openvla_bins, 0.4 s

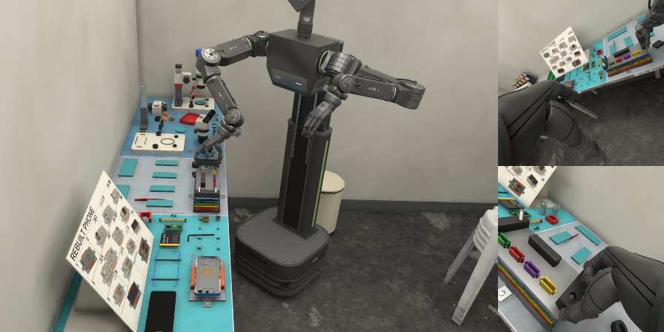R -158 -19 1877, -6 96 27, -94 3 -33, 53, tips 13 -1 104, 16 29 60, 3 99 104, -11 96 100, -16 28 52. L 242 -129 1693, -7 87 49, 83 -22 52, 81, tips 13 10 103, 18 -89 104, 3 -90 105, -11 -90 102, -24 -88 86. Base. Camera 1016, 7 -87 -48

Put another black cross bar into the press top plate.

128 135 132 128 127 128 121 128 128 128 128 128 128 128 128 128 128 128 128 128 128 128 128 128 128 128 128 128 255 128 128 128 128 128 128 128 128 128 128 128 128 128 128 128 128 128 128
